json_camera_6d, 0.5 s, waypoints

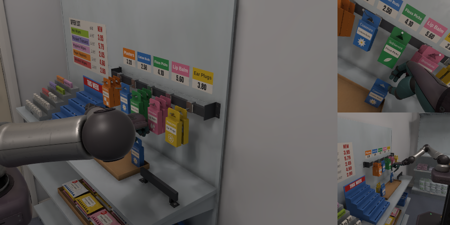R -109 82 1131, 17 67 72, 70 -60 39, 17, tips 15 31 125, 24 62 125, 6 63 126, -10 40 66, -21 39 59. Base. Camera 642, 1 -93 -37
{"arm": {"position": [-0.109, 0.082, 1.131], "rotation": [-0.694, -0.437, 0.572, 0.698, -0.601, 0.388], "gripper": 0.017, "thumb": [0.015, 0.031, 0.125], "index": [0.024, 0.062, 0.125], "middle": [0.006, 0.063, 0.126], "ring": [-0.010, 0.040, 0.066], "little": [-0.021, 0.039, 0.059]}, "base": [0.000, 0.000, 0.000]}

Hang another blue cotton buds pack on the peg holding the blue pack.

{"arm": {"position": [-0.107, 0.101, 1.146], "rotation": [-0.695, -0.434, 0.574, 0.697, -0.601, 0.390], "gripper": 0.016, "thumb": [0.015, 0.031, 0.125], "index": [0.024, 0.062, 0.125], "middle": [0.007, 0.062, 0.126], "ring": [-0.010, 0.040, 0.066], "little": [-0.021, 0.038, 0.059]}, "base": [0.000, 0.001, 0.000]}
